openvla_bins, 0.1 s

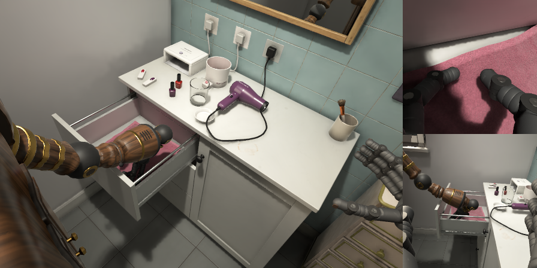R 299 82 487, -78 -50 37, 63 -62 48, 126, tips 0 -75 145, 23 74 147, 0 74 147, -23 74 147. L -318 139 1034, -74 59 33, -44 -79 43, 22, tips 0 21 145, 23 -103 129, 0 -19 147, -23 -100 131. Camera 1503, 9 -69 -72

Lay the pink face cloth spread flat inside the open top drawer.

128 128 128 128 128 128 255 128 128 128 128 128 128 128 128 128 128 128 128 128 128 128 128 128 128 45 128 128 128 128 128 128 128 128 128 128 128 127
